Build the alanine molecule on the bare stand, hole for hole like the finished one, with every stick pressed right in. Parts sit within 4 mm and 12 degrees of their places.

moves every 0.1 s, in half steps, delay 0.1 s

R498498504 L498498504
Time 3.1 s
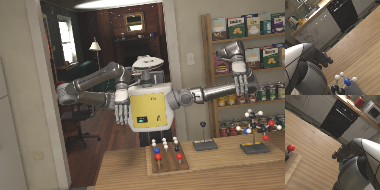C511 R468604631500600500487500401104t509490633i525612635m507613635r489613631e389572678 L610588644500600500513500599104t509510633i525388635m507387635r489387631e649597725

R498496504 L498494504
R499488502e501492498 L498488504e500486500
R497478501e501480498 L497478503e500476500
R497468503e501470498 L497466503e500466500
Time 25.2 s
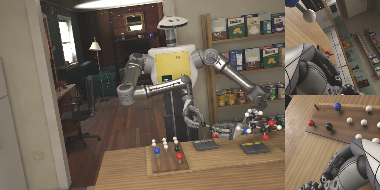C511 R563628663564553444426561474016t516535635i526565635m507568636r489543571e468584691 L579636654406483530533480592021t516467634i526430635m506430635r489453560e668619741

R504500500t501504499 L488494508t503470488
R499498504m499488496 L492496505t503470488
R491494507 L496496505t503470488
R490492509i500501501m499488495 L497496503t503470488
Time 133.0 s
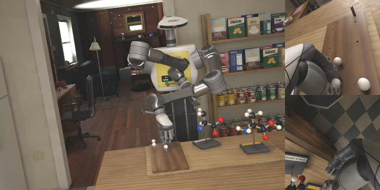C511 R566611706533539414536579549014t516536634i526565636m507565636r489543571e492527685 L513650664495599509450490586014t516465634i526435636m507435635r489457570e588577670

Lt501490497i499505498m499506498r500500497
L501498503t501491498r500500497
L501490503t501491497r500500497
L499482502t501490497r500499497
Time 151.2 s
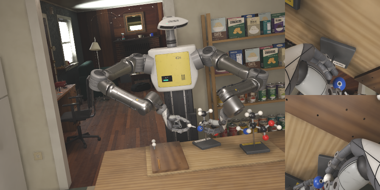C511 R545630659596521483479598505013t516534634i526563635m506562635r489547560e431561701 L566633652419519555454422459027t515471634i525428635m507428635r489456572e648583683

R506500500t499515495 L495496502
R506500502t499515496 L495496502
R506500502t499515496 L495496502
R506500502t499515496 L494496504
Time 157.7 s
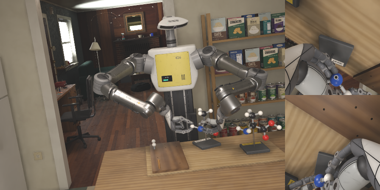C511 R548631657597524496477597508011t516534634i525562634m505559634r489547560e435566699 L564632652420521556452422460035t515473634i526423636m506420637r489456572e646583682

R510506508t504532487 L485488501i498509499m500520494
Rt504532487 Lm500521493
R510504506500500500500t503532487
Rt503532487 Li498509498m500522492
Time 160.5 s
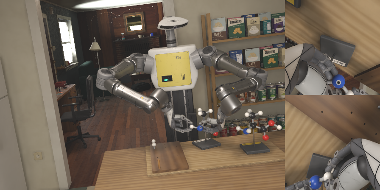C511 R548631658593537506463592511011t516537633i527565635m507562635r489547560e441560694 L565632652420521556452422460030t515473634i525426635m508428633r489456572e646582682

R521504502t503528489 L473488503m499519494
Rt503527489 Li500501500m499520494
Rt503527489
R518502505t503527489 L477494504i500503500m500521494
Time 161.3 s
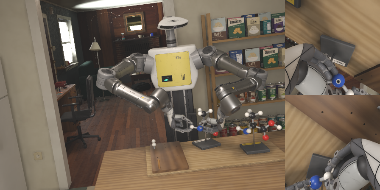C511 R548631658592538507462592511010t517538632i527566636m508562635r489547560e442559694 L564632652420521556451422460030t515473634i526426635m506428635r489456572e646582682

Rt503527489 Lm501516494
Rt503527489 Li500499500
Rt503527489 Lm501514495
Rt503527489 Lm500513495
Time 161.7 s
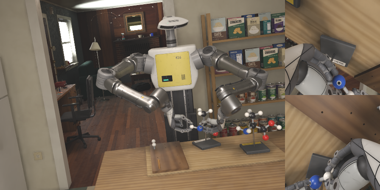C511 R548630658592538507462592511010t517538632i527566636m508562635r489547560e442559694 L565632652420520556452422459028t515473634i526427636m507430635r489456572e647583682

R507502505499500497500t503527489 L485496499t500502500i500497500m499510496
R504502506497502497500t503527489 L488498498m499509496
R504500506497502497500t503527489 L493498497i500498500m500508496
R502500507500502496500t503527489 L497500497m500506497
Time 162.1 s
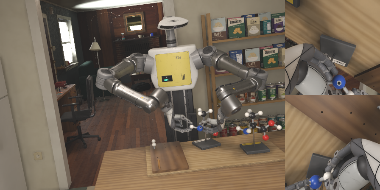C511 R548631658593537506463592511010t517538632i527566636m508562635r489547560e441560695 L564632652420520556452422459031t515474634i526424636m507430634r489456572e647583682

R502500507500502496500t503527489 L500500496m501505498
R500500506497502497500t503527489 L501500496m500503498
Rt503527489 Lm500499500
Rt503527489 L500498504m500496501
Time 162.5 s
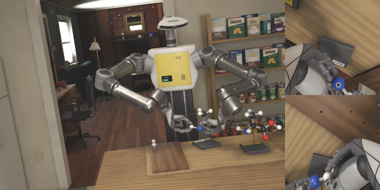C511 R548631658594535503465593510010t517538633i527566636m508562635r489547560e439560696 L565633651419520555453422459030t514475634i526424636m507434632r489456572e647583683

Rt503527489m498484492 Lm500492503
R500498504501500498500t503527489 Lm500492503
Rt503527489
R501498503500500500500t503527489
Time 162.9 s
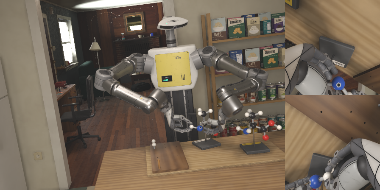C511 R547631659594534503466593510010t517538633i527566636m507562635r489547560e439560696 L565633651419519555453421459033t514475634i526424636m507427635r489456572e647583683

Rt503527489
Rt502522491i497486495m499487493 L501498503
Rt501509498i499495499m500495498
Rt500499500i500501500m500501500
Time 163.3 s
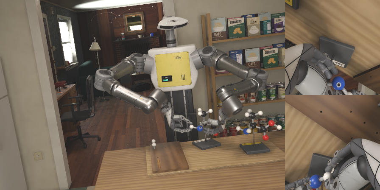C511 R547631658594534503466593510010t517538633i527566636m507562635r489547560e439560696 L565633651419519555453421459035t514475634i526424636m507424635r489456572e647583683

hold
Ri499501500m500501500
Rt500499500m500501500
R501498503t500498500i500502500m500503500
Rt499494500i499504499m500507499r500499503
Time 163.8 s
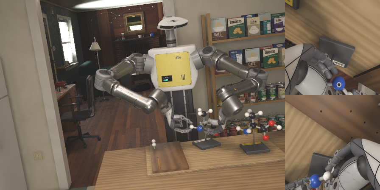C511 R548631659594534503466593510015t516536633i527569636m507564636r489547560e439560696 L565633651419519555453421459035t514475634i526424636m507424635r489456572e647583683

Rt499493501m500509500r500498506
Rt499496501i498502499m500506500r500497507
Ri499500500m500502500r500498507
R497500503498506499500m500499500r500499505
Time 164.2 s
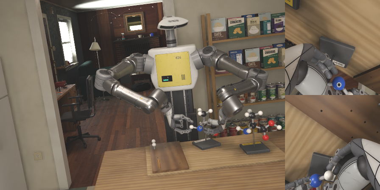C511 R548631659594534503466593510027t515530634i526572635m507573636r489544567e439560696 L565633651419519555453421459035t514475634i526424636m507424635r489456572e647583683

R498500506494514498500
R497502507493522497500i500499500
R497502507491526496500r500500501
R497500507491524495500
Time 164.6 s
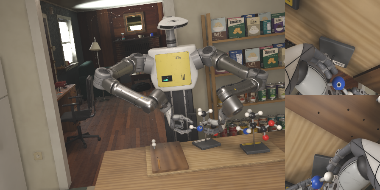C511 R548631659594533491468594510026t515530634i526571635m507572635r489544571e438559696 L565633651419519555453421459035t514475634i526424636m507424635r489456572e647583683

R498500506493520495500e507470494
R499500504494512498500
hold
R499498504500502500500
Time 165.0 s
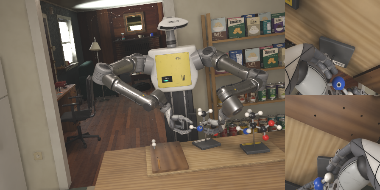C511 R548631659593529478472596509026t515530634i526571635m507572635r489543571e438552695 L565633651419519555453421459035t514475634i526424636m507424635r489456572e647584683

R499498504
hold
Rt500501500i500499500m500498500
R499500504t501504500i500495500m500495500 L498494499
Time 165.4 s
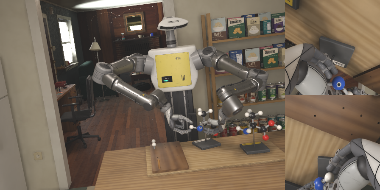C511 R547631659593529477472596510025t515530634i526571635m507572635r489543571e439551695 L565633651419519555453421459035t514475634i526424636m507424635r489456572e647584683

R498502506m500495500 L496488494
Rt501504500i500495500m500495500 L495488496
Rt501504500i500495500m500495500 L496494500
Rt500499500i500495500m500494500 L496496505
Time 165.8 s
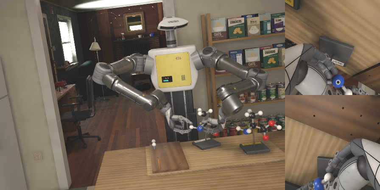C511 R547632659593529477472596510017t516533634i526566636m507566636r489543571e438552695 L565631650419519555453421459035t514475634i526424636m507424635r489456572e647583682

Rt500504499i500498499m500498499 L494496504
R501498503t502517495i498493497m499493496r500500498 L494496504
R504500501t503530489i498489496m499489494r500500497 L492496503
R506500502t504533486i497486494m499486493r500500497 L490496503m499501500
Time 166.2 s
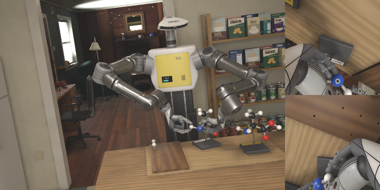C511 R547632659593529477472596510014t516534634i525564635m507564635r489544570e438551695 L564631650419520555453422459035t514475634i526424636m507423636r489456572e646583682

R508500501t503531487i497484494r500500497 L488494504
R511500500t503530487m499485493r500500497 L485492505
R515500499t503530487r500500497 L483492506m500505499
R517500500t503530487r500501497 L480492507m500508499
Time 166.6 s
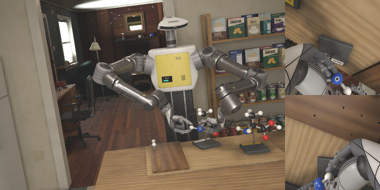C511 R548632659593530477472595510012t516537633i525565635m506563635r489544566e439552695 L564630650419521555452422460039t514475634i526422636m506418636r489456572e646582681

R520502499t503529487i497483493r500501497 L476490508i499504499
R522502498t503530487i498483494r500501497 L475490510m501512498
R524500499t503530488r500501497 L473490509i498507499m501514498
Rt503530488 L472492511i498508499m501517498
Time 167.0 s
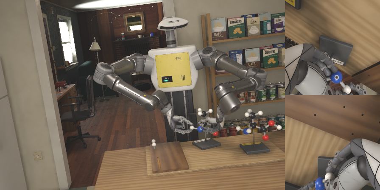C511 R549633658593530477472595510011t516536633i526565635m505563634r489545563e440552694 L563630649420522556451422460042t514475634i527419636m506415636r489456572e645582681

Rt503530488r500501498 Li498510499m501519498
R522502500t503530488i496484494r500501499 L474494512m501520497
Rt503530488r500501499 L473494513i497511498m501522497
Rt503530488 Li497512498m500523496
Rt503530488 L473494513i497512498m500524496
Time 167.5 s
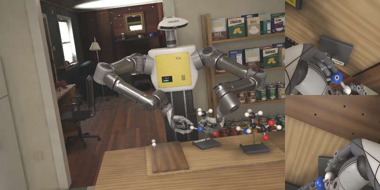C511 R549632658593530477472595510011t516537633i527565635m505563634r489546560e440552694 L563630650420523556450423461041t514475634i527420636m507416636r489456572e645582681

R516500502t503530488 L476496512i497512498m500524495
R512500502t503530488 L479496511m500524495
R512500502t503530488 L479496509i497510498m500523494
Rt503530488 Lm500522494
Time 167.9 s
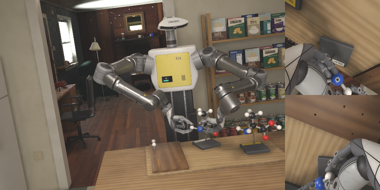C511 R549632658593530477472595510011t516537633i527565635m505563634r489546560e440552695 L564631650420522556450423461035t514475634i526425635m506422636r489456572e645582681

Rt503529488 L477492509
Rt503529488 Li498505498
Rt503529488
Rt503529488 Li499503499m500517495
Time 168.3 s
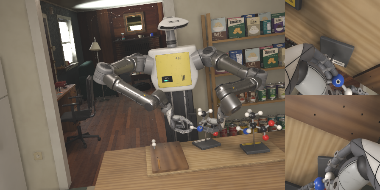C511 R548632659593530477472595510011t516537633i527565635m505563635r489546560e439552695 L564631650420522556451422460032t514475634i524428635m507426635r489456572e646582681

Rt504533486i496482493m501483492 Li500502500m500516495
Rt504536483i495480492m500481491 L474492507i500501500
Rt505537482m500481490 L473494509i501500500m499515495
Rt505537482
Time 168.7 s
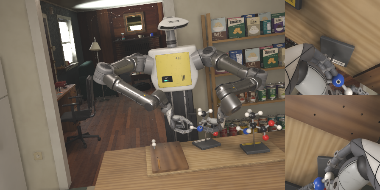C511 R548632659593530477472596510011t516537633i527565635m506564635r489546560e439552695 L564631650420522556451422460032t514475634i524428634m508426635r489456572e646582681

R516500498t504536482i496478491 L473496509i501499501m499515496
Rt505537482 Li501499501m500512498
R516500498t505537482 L472496511i500499501m500510499
Rt504536482i493479491 L470496510i500498501m500509500
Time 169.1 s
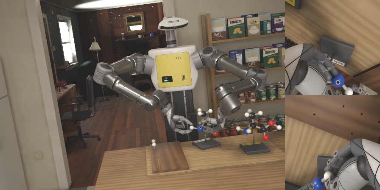C511 R548632659593530477472595510011t517538633i529565636m511565635r489546560e439552695 L564631650420522556451422460031t514475634i525427635m507429632r489456572e646582681

Rt504536482 L470498510m500508500
Rt504536482 Li500498500m500507501
Rt504536482 L470498512m500506502
Rt504536482 Lm500505503
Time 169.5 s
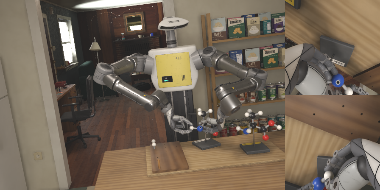C511 R548632659593530477472595510011t517538633i529566636m510565635r489546560e439552695 L564631650420521556451422460032t514475634i525425636m507429632r489456572e646583681

Rt504536482 L470498512m501503504
Rt504536482 Lm501502505
Rt504536483 Lm501501505
Rt504536483 Lm501500506
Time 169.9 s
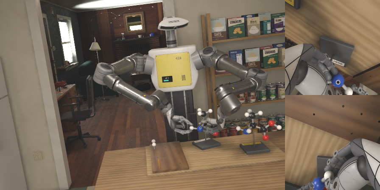C511 R548633659593530477472595511011t517539632i529566636m510565635r489546560e439552695 L564632650420521556451422460032t514475634i525424635m507429632r489456572e646583681

Rt504536482 L470498512m501499506
Rt504536482 Lm501499505
Rt504536482 Lm501498505
Rt504536482
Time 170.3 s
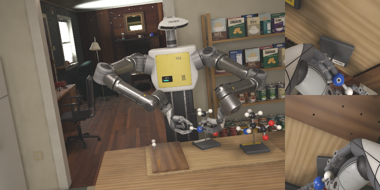C511 R548633659593530477472595511011t517539633i529566636m510565635r489546560e439552695 L564631651420521556451422460033t514475634i525424635m506427635r489456572e645583681

Rt504535483 Lm502498504
R516498498497500497500t504533485i493480492m496481492 L475500510i500502500m502497504
R513498501496502494500t503531486i493481493m496482492 L477498509
R512498502495504492500t503531486 L480496507m502496503
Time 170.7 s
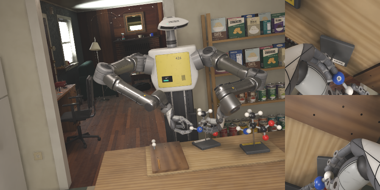C511 R548633659593530477472595510011t517538633i528566636m509565635r489546560e440552695 L564631651420521556451422460034t514475634i526422636m506426636r489456572e645583681

R509498505495504490500t503530487i495481493 L485496507i500503499m503496503
R508498507494506487500t503529487 L486496508i500504499
R506500507494506487500t503529488m499484493 L489498506i499505499
R504498506495504490500t503529487 L492500505
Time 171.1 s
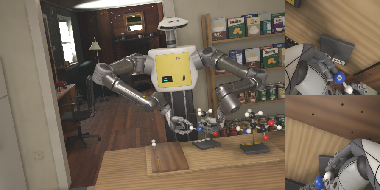C511 R548633659593522472479597508012t517538633i526567636m507564635r489546560e438552695 L564630651420521556452422460035t514475634i526422636m507425637r489456572e646582681

R502498505497502492500t503530487i497482493m499485493 L494500504i499505499m501496501
R502496505t503530487 L497502503
R500496504t503530487 L499504502m501495500
R500496504t503530487 L504506501i499503500
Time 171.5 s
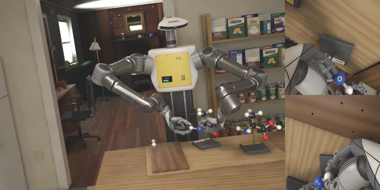C511 R548633660594519470483598507011t516537633i527566636m507564635r489546560e437553696 L564631651419520556453422459034t514475634i526426635m508424637r489456572e646583682

Rt503530487 L508506501i500499500m500499499
Rt503530487 L507504503i500498500m499502498
Rt503530487 L503500503i501497500m498503498
Rt503530487 Li500498501m499502499
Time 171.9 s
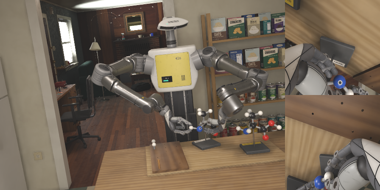C511 R547633660594518470483598507011t516537633i528565636m507564635r489546560e437553696 L565632650419519555453422459035t514475634i525425635m508423636r489456572e647583682

Rt503530487
Rt503530487
Rt503530487
Rt503530487
R502498507t503530487
Rt503530487
